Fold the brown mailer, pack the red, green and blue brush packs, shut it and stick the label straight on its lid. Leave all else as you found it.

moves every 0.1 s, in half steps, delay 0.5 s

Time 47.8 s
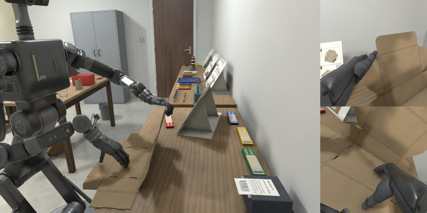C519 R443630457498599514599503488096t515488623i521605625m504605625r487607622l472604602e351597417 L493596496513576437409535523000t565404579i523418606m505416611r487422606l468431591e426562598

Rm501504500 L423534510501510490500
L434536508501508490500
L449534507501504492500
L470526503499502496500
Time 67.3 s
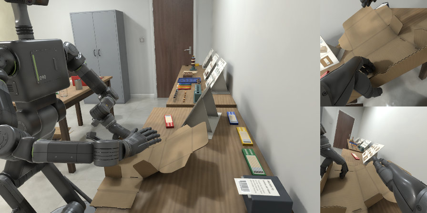C519 R474606434506582557561452563029t559602574i527643597m504650605r483641601l461621587e383574397 L451631477501599489401502512056t515492624i521418626m505423623r488424621l472421609e418587565

R493550515l500501499
R483524507t501500500l500501499
R471508505498494499500
R461500504499490502500l500501499
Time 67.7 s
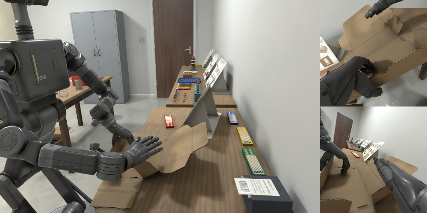C519 R474619438504579561563450560030t556604575i526643597m504653602r482645598l460624585e385577403 L451631477501599489401502512056t515492624i521418626m505423623r488424621l472421609e418587565

R458498507499490502500l500499500
R456498507500490500500l500499500
R458502507499490497500t499500500l500500499
R460504506497490497500l501499501
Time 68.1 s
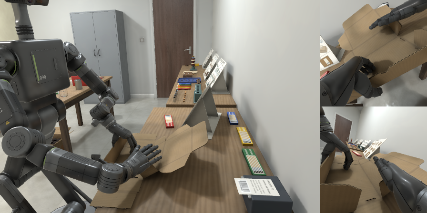C519 R472628440505578563563449559030t557604574i526643597m504653602r482645598l460624585e387579408 L451631477501599489401502512056t515492624i521418626m505423623r488424621l472421609e418587565

R460508506497490495500l501500500
R460514506497490495500l501498502
R463516505497490495500l500500501e474506489
R474520502496492492500l500499502e480504491
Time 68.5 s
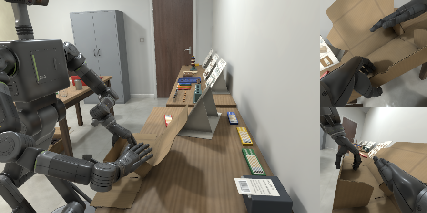C519 R463627441501578562558449564030t557604574i526643597m504653602r482645598l460623584e380582405 L451631477501599489401502512056t515492624i521418626m505423623r488424621l472421609e418587565

R489524501494496485500l500500501e487506500
R503522505494500485500l500498502
R506516513498502493500t499500500
R502514520503500499500
